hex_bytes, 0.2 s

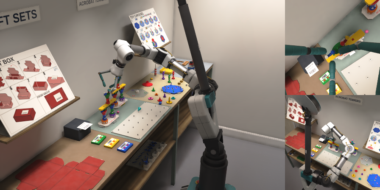R -224 790 1855, -45 88 17, 88 47 -10, 31, tips 0 -21 167, 19 11 168, -19 11 168. Camera 1002, 0 40 91, 100 0 0

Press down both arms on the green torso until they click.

8257F18176817D58DFD2C800800800800800800800800800
